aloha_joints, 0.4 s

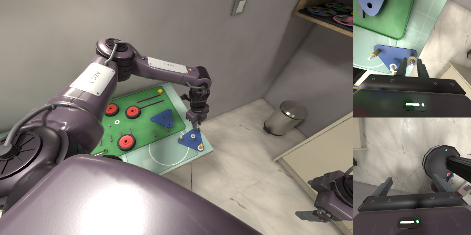R joints 128 68 -137 128 -73 4 69, 365 -291 972, 0 1 -100, -97 25 0, 110. L joints 87 31 -112 82 -63 7 32, 516 144 855, -4 -11 -99, 94 -34 0, 26. Torso joints 770. Base. Head 30 54. Camera 120 36 1472, 51 29 -81, 50 -87 0
[1.524, 0.538, -1.952, 1.429, -1.098, 0.114, 0.558, 0.24, 2.239, 1.180, -2.392, 2.231, -1.271, 0.076, 1.212, 1.00, 0.770, 0.000, 0.000, 0.000, 0.525, 0.943]

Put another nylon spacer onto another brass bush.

[1.515, 0.532, -1.952, 1.426, -1.090, 0.108, 0.560, 0.00, 2.239, 1.180, -2.392, 2.231, -1.271, 0.076, 1.212, 1.00, 0.770, 0.000, 0.000, 0.000, 0.523, 0.942]
